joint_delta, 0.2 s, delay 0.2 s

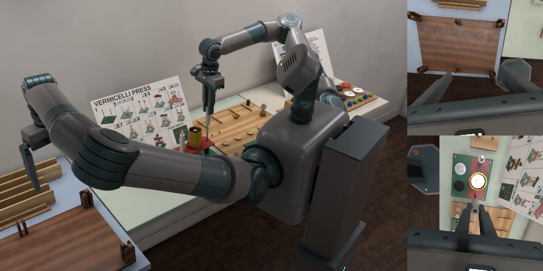R joints 118 39 -108 114 -71 82 -8, 534 -182 226, 0 0 -100, 98 -22 0, 19. L joints -16 123 21 97 122 -88 17, 501 520 341, 0 0 -100, 0 -100 0, 128. Torso joints 676. Base. Camera -373 969 1080, 52 -65 -56, -77 -64 3

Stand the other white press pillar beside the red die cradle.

R452499469521439450522492 L500500500501499501500500 T501 B500500500
